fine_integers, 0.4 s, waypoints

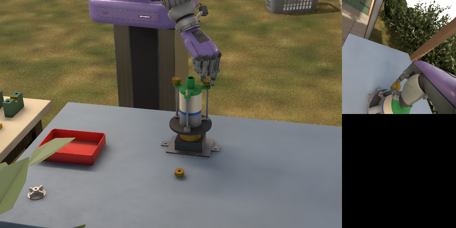R 535 442 1002, 0 -1 -100, 52 85 -1, 1, tips 16 33 121, 17 66 123, 7 31 73, -8 28 67, -17 30 57. Base. Camera 1735 777 1561, -83 -30 -47, -33 94 -2
53480,44151,100199,8470,30200,-215,91,1628,3267,12141,1655,6579,12262,656,3139,7335,-838,2828,6704,-1676,3050,5742,0,0,0

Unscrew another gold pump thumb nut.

53667,44212,100298,1504,31428,-53,0,1700,3241,12148,1615,6648,12242,657,3136,7371,-837,2826,6739,-1644,3086,5745,3,-14,1
